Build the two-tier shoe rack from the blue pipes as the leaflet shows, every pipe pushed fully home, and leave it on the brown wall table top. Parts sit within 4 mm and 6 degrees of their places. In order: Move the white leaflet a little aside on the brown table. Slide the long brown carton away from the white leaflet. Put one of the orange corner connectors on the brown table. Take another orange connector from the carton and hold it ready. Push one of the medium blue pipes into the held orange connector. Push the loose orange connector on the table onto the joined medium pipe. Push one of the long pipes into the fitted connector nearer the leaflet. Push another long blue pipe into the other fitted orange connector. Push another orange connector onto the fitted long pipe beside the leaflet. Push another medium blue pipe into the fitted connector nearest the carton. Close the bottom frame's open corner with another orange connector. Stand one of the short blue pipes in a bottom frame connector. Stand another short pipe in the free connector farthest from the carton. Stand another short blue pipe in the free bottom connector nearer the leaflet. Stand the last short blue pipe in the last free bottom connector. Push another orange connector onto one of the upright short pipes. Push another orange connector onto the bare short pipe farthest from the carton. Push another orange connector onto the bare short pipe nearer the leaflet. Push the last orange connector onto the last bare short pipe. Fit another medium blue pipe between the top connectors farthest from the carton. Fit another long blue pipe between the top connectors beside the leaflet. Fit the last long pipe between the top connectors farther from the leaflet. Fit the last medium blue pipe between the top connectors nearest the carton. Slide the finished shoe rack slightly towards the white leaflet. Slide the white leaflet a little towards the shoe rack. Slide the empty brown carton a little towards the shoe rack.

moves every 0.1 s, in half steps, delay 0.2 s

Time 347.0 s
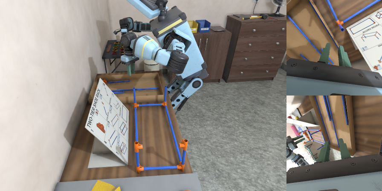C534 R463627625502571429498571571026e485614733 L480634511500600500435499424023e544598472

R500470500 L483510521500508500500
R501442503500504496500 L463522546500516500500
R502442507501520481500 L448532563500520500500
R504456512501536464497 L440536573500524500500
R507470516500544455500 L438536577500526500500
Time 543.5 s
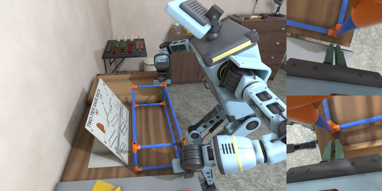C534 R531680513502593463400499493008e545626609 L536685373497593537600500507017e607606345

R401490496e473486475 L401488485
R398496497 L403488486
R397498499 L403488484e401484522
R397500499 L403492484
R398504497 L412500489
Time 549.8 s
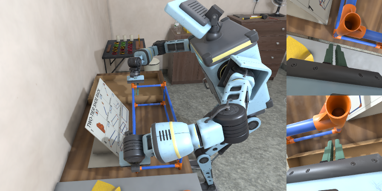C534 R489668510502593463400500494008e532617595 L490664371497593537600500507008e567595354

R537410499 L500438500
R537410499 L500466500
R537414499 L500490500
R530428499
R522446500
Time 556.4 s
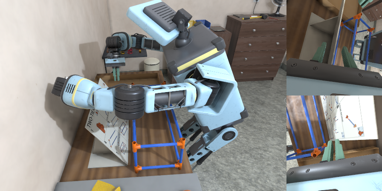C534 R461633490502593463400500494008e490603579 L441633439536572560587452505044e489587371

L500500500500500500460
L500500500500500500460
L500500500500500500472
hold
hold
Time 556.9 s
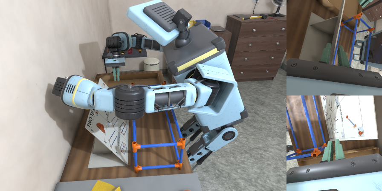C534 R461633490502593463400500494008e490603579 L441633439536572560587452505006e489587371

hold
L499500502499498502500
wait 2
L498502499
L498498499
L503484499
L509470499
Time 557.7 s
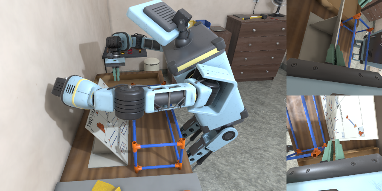C534 R461633490502593463400500494008e490603579 L441633439537571560587450505003e489587371

L517478500500502500500
L523498500
L515514499
L505518498
L500512500
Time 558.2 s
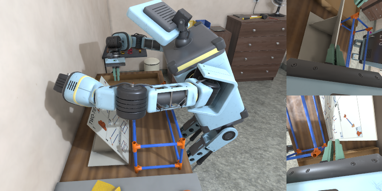C534 R461633490502593463400500494008e490603579 L444630439536572559588452505003e491585367

L500504500
hold
hold
hold
hold
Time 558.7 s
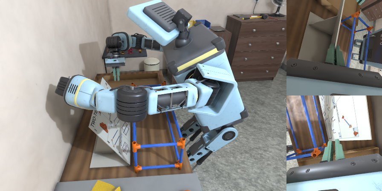C534 R461633490502593463400500494008e490603579 L445632439537571560587451504003e491586367

hold
L504504495
L505506491
L503506493
hold
hold
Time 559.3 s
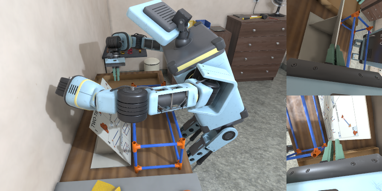C534 R461633490502593463400500494008e490603579 L445632438537571560587451505003e491586366

L501502498
L501500498499502502537
hold
L500500500
hold
hold
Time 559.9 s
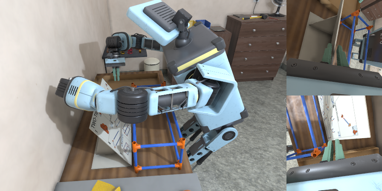C534 R461633490502593463400500494008e490603579 L445633437537571560587451504022e491587366

hold
R500502504500498500528 L499498497
R500508528502490505500 L493488491
R502518556505480508500 L488478482
R504526579506472511500 L487472478
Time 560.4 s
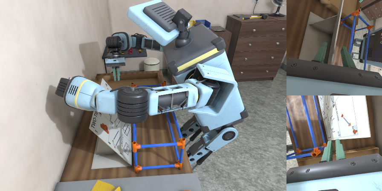C534 R460634493502593464400498490024e491603581 L445632436537571560587451504040e492586366

R502530593508466512500 L487470478
R501530597510464513500 L487472478
R500530599510464513500 L488478480
R502530600508464512500 L492488488
R503530598508464512500 L497496497
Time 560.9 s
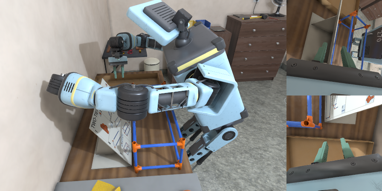C534 R461641517502596471409490460036e503607595 L441624430537571560587451504040e492584367

R503530598509462510500e554498542
R502532600509462510500
R500530599509464510500
R502530600512464509500
R503530598512462509500
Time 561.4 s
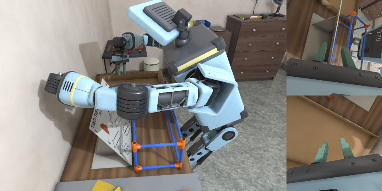C534 R462650545501598479430486430036e519608607 L441624430537571560587451504040e491584367

R503532598510462508500
R503530598509462505500
R502530600510462506500
R500530599510462506500
R502530600511462504500
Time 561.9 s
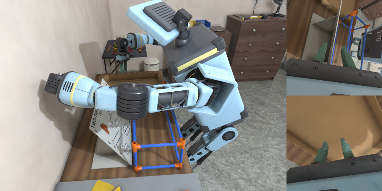C534 R463658572500599488461489409036e532608613 L441624430537571560587451504040e491584367

R503530598509462504500
R501530597509462504500
R501530591510464502500
R502534578510468502500
R501540548506480502500
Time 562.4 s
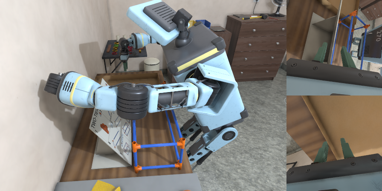C534 R463667599500600497496497400036e539608615 L441624430537571560587451504040e491584367

R501544520
R500546504e496504499
R500544500e494504498
R498538499e494506498
R500534500e496506499
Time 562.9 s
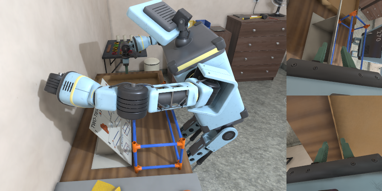C534 R463679605499600499504499400036e539609615 L441624430537571560587451504040e491583367

R500520500
R501506498500500500464
hold
hold
hold
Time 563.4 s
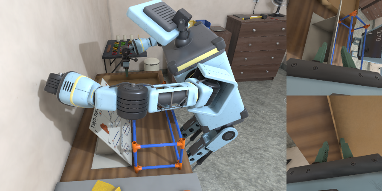C534 R463684605499600499504499400019e538610615 L441624430537571560587451504040e491584368

hold
hold
hold
hold
R501500492
R503500482
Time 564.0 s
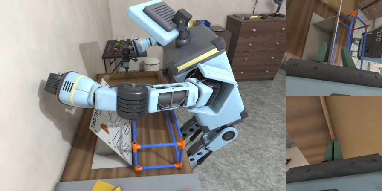C534 R463684605499600499505499400002e538610615 L441624430537571560587451504040e491584367

R505500476500500500500
R505500476
R504500478
R504500478
R503500486
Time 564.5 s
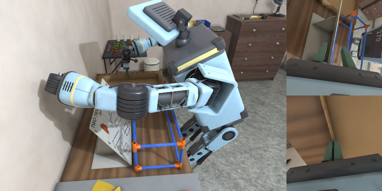C534 R464684600499600500504500400002e539610615 L441624430537571560587451504040e491584367

hold
hold
R500500500500500500524
hold
hold
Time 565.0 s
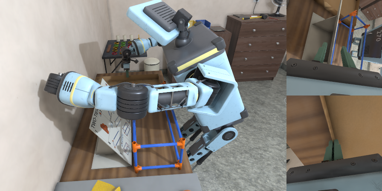C534 R465684598499600500504500400005e539610615 L441624430537571560587451504040e491584367

hold
R500496500 L500496500
R500478500 L500484500
R500458500 L500470500
R500450500 L502466501
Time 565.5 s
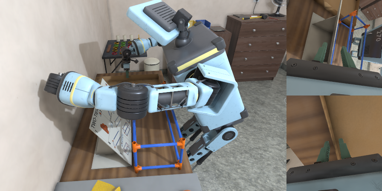C534 R465683598499600500504500400026e539610615 L441623430537571560587451504040e491584368

R502454501 L500470500
R500472500 L500482500
R500492500
hold
R500500500
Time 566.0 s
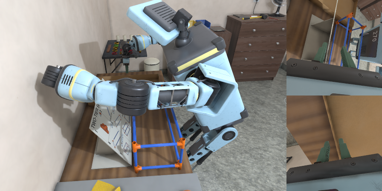C534 R465672598499600500504500400026e540608616 L441616430537571559587451504040e492581368

B499500500
B494498500
B484496500
B471493500
B460491500
B452489500
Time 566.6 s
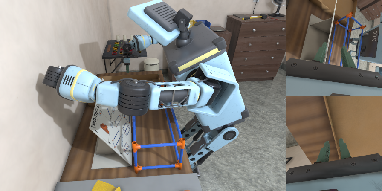C534 R469673599500600500504500400026e547608617 L444617431537571560587451504040e498581370

B445487500
B441486500
B439485501
B439485501
B441486500
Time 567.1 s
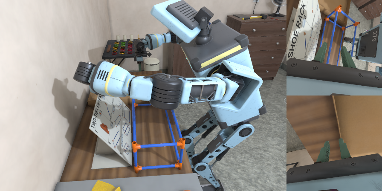C534 R498672606499600500504500400026e577608625 L474616438537571560587451504040e529581377

B446488500
B454489500
B463491500
B473494500
B484496500
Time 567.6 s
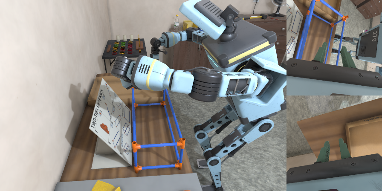C534 R528672613499600500505500400026e605608632 L505616446537571560587451504040e557581384

hold
hold
R498504471501476503514 B500500500
R506504440502452507500
R512504425502438507500
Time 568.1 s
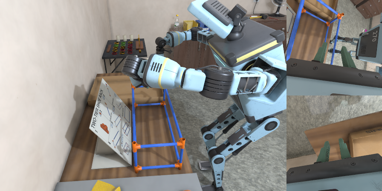C534 R533672614499600500507500400027e609608633 L509616447537571560587451504040e561581385

R510506420503432508500
R505508416503430508500
R507508415503430508500
R510506414505430508500
R509506416507430509500
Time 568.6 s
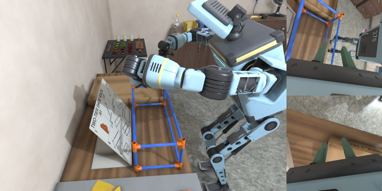C534 R536674593492600500564505423040e606610632 L510616447537571560587451504040e561581385

R507508415509430510500e465510486
R507508415510432508500
R508506417510432508500
R509506416512432509500
R509506416513432510500
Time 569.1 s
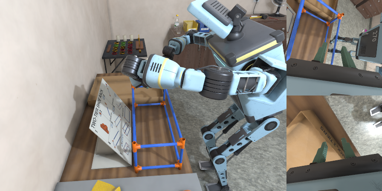C534 R538676569483599499597516480040e596614627 L510616447537571560587451504040e561581385

R509508416514432508500
R509508416514432508500e441514460
R507506415516432508500
R507504417518432509500
R509506416518432509500
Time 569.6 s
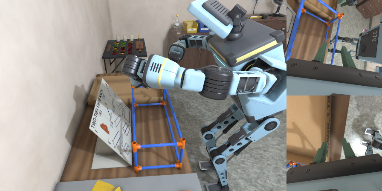C534 R541678546475597499586522546040e580619617 L510616447537571560587451504040e561581385

R509506416518434509500
R509506416520434510500
R507506415522434511500e440498423
R507508417522434509500e443492420
R504514422521440508500
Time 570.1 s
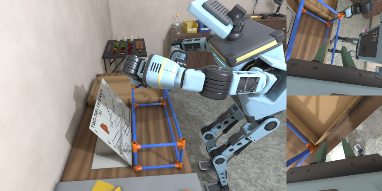C534 R543679522467595498538514592040e563622598 L510616447537571560587451504040e561581385

R500522434519450507500
R492534460511470504500
R486540486504488501500
R490528498
hold
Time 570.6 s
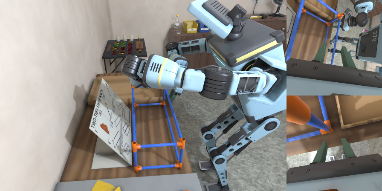C534 R542686506463593498494500600040e555624583 L510616447537571560587451504040e561581385

hold
hold
hold
R494500498500500500460
R490500494
R488500493
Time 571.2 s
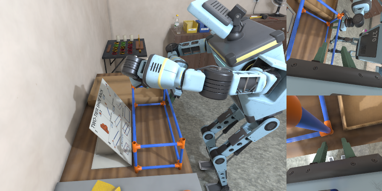C534 R541688506463593498494500600040e555624583 L510616447537571560587451504040e561581385

R488502493
R489500496
R490500498
R491500501
R494500500
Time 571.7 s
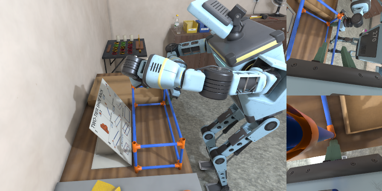C534 R538688504463593498494500600000e555624582 L510616447537571560587451504040e561581385

R496500500
hold
hold
hold
hold
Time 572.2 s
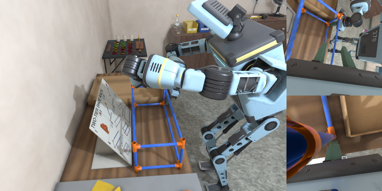C534 R537688504463593498494500600000e555624582 L510616447537571560587451504040e561581385

hold
hold
hold
hold
hold
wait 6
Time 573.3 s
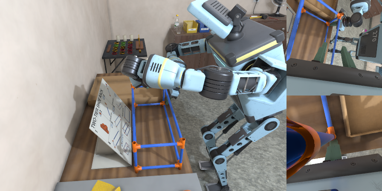C534 R537688504463593498494500600000e555624582 L510616447537571560587451504040e561581385

hold
hold
hold
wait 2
R520498503498502499500 L510502491505520519500
R541492511 L522502483511542539500
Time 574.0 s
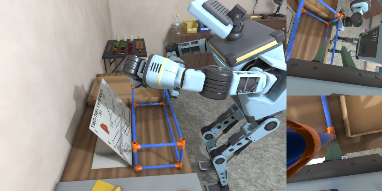C534 R537688504463593498494500600000e555624582 L510616447537571560587451504040e561581385

R540470530500504496500 L528502479515550544500
R528448549497508490500 L528502479515554544500
R517436562495510490500 L526504478513554544500
R514430570498512489500 L526502478511556543500
R516428570499512487500 L528502479511556543500
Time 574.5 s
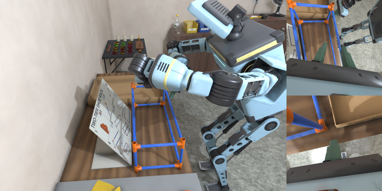C534 R545680512467594497499502600000e557621589 L516617442534577554592486462040e565582378

R516428570499512487500 L528502479510558540500
R516426570498512489500 L528504479510558540500
R513426572498512489500 L526504478509558538500e522500476
R513426572499512487500 L526502478509560538500
R516426570499512487500 L528500479508562535500
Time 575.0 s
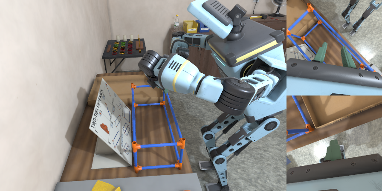C534 R550658534478598499511504599000e571606611 L524618435528585544551526418040e573584369

R516426570499512487500e562462550 L526504478506562534500
R514426570499512487500e564464546 L526504478506562534500
R514426570501512487500 L528502479507564533500
R515428572501512487500 L526502478506564530500
R515428572501512487500 L526504478504564529500
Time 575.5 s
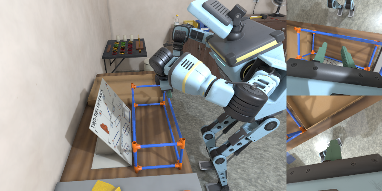C534 R554638553489599499523503597000e588597624 L532618429522591536485539409040e578586363

R514428570501512487500 L526500478504566529500
R512440556500510489500 L526502478503566527500
R508456542501506492500 L528502479501566524500
R504476523501504496500 L526502478501568524500e520502486
R501492509 L526502478501568524500
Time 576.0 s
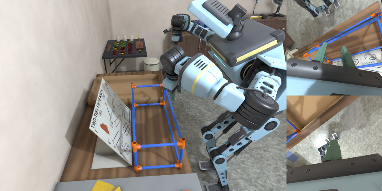C534 R558621570499600500532501595000e599594629 L539619423517595526426530440040e584589358

L528502479500568522500
L528502479498568521500
L526502478497568520500
L526502478495568518500
L526502478496570516500e524498488
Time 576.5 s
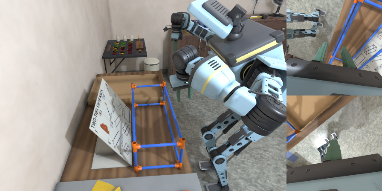C534 R558620571500600500533500594000e599594629 L546619417510598517401510499040e590591354

L526500478497570514500e524500488
L526500478495570513500e522508487
L526502478493570512500e521504491
L526502478491570512500
L528502479492570510500
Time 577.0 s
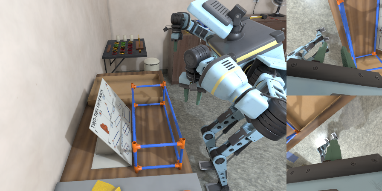C534 R558620571500600500533500594000e600594629 L553620411504600508421499561040e597592350

L525500480493566508500
L522500483492558505500
L513500490495536502500
hold
hold
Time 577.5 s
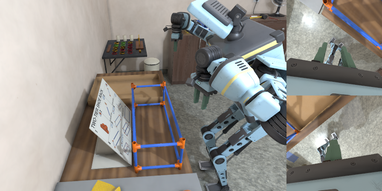C534 R558620571500600500533500594000e599594629 L559620406499600500465500594040e602594348

hold
R500500500500500500540 L500500500500500500540
R500500500500500500540
R500500500500500500540
R500500500500500500540
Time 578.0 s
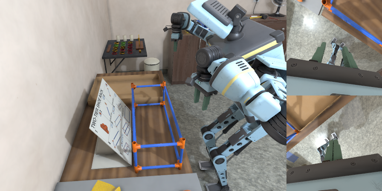C534 R558620571500600500533500594015e599594629 L559620406500600500465500594061e602594348

R500500500500500500540
R500500500500500500537
hold
hold
hold
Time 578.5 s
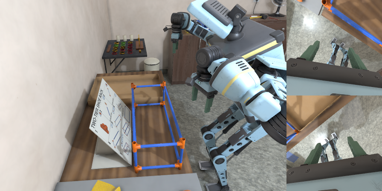C534 R558620571500600500533500594080e599594629 L559620406500600500465500594080e602594348

hold
hold
hold
hold
hold
